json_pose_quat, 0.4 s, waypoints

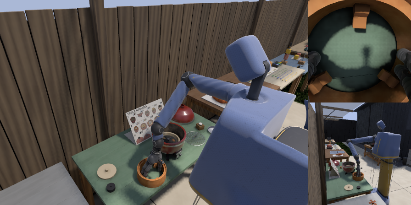R 539 46 44, 1 17 -98, 8 98 18, 129, tips 0 -78 180, 15 73 182, -15 74 182. Base. Camera -162 720 1211, 62 -59 -51, -68 -74 3
{"arm": {"position": [0.539, 0.046, 0.044], "rotation": [0.002, 0.040, 0.995, 0.088], "gripper": 0.129, "thumb": [0.000, -0.078, 0.180], "index": [0.015, 0.073, 0.182], "middle": [-0.015, 0.074, 0.182]}, "base": [0.000, 0.000, 0.000]}

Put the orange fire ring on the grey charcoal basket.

{"arm": {"position": [0.539, 0.045, 0.049], "rotation": [0.002, 0.039, 0.995, 0.087], "gripper": 0.152, "thumb": [0.000, -0.116, 0.161], "index": [0.015, 0.127, 0.153], "middle": [-0.015, 0.121, 0.159]}}
